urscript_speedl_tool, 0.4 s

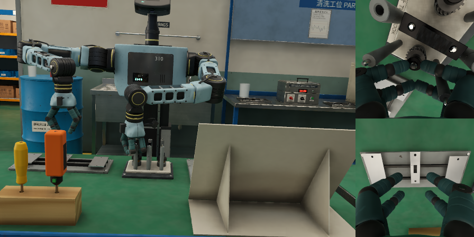R -397 289 1160, 0 100 0, 100 0 3, 39, tips 18 -28 131, 19 27 131, -19 27 131, -19 -27 131. L -144 364 1124, -5 99 14, 46 15 -88, 14, tips 19 15 108, 19 -15 108, -19 -6 109, -19 7 108. Base. Camera 415, 1 19 98, 100 -5 0

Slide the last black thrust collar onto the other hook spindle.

speedl(in_tool([0.000, 0.000, 0.000, 0.00, 0.00, 0.00]), a=5) # right
rq_move(165) # right
set_thumb([0.000, 0.000, 0.000]) # right
set_index([0.000, 0.000, 0.000]) # right
set_middle([0.000, 0.000, 0.000]) # right
set_ring([0.000, 0.000, 0.000]) # right
speedl(in_tool([0.001, -0.002, 0.003, -0.01, -0.01, 0.00]), a=5) # left
rq_move(232) # left
set_thumb([0.000, 0.000, 0.000]) # left
set_index([0.000, 0.000, 0.000]) # left
set_middle([0.000, 0.000, 0.000]) # left
set_ring([0.000, 0.000, 0.000]) # left
set_base([0.000, 0.000, 0.000])
